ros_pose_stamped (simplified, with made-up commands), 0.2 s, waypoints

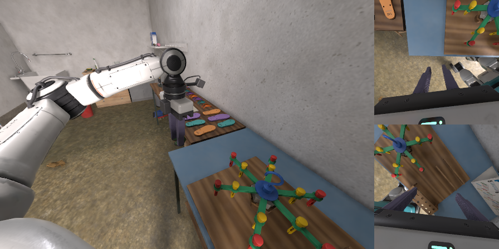R 310 -320 320, 0 0 -100, 0 -100 0, 128. L 455 231 252, 0 0 -100, -50 -86 0, 36. Base. Camera 150 40 551, 75 37 -55, 44 -90 0
right_pose: {position: {x: 0.3104, y: -0.3199, z: 0.3196}, orientation: {x: -1.000, y: 0.000, z: 0.000, w: 0.000}}
right_gripper: {position: 0.1280}
left_pose: {position: {x: 0.4546, y: 0.2311, z: 0.2520}, orientation: {x: -0.966, y: 0.260, z: 0.001, w: 0.000}}
left_gripper: {position: 0.0361}
base: {forward: 0.0000, left: 0.0000, turn_left: 0.000}

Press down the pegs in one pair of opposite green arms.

right_pose: {position: {x: 0.3115, y: -0.3176, z: 0.3203}, orientation: {x: -1.000, y: 0.007, z: 0.000, w: 0.000}}
left_pose: {position: {x: 0.4566, y: 0.2261, z: 0.2538}, orientation: {x: -0.965, y: 0.262, z: 0.001, w: 0.000}}
base: {forward: 0.0001, left: 0.0000, turn_left: 0.000}
